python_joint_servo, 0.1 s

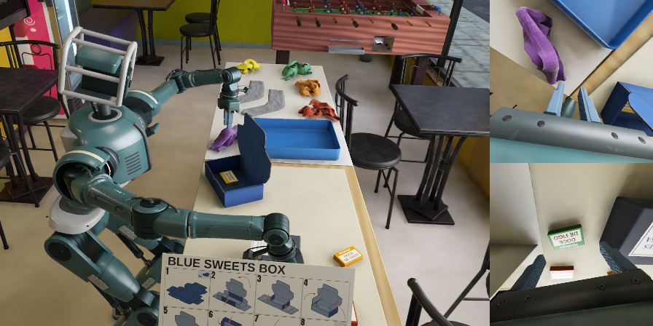R joints 100 37 -104 42 -74 76 -17, 659 -374 90, 24 10 -96, -35 94 1, 98. L joints 86 82 -66 112 100 -110 63, 355 398 137, -5 -3 -100, 51 -86 0, 26. Torso joints 268. Base. Camera 626 -1171 964, -10 84 -54, 99 14 3
right.servo_j([1.743, 0.638, -1.809, 0.730, -1.298, 1.331, -0.289])
right.gripper.move(0.098)
left.servo_j([1.494, 1.429, -1.147, 1.953, 1.749, -1.922, 1.096])
left.gripper.move(0.026)
torso.move(0.268)
base.move(0.000, 0.000, 0.000)

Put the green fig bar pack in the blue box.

right.servo_j([1.707, 0.623, -1.805, 0.687, -1.298, 1.304, -0.304])
left.servo_j([1.494, 1.431, -1.146, 1.954, 1.749, -1.922, 1.096])
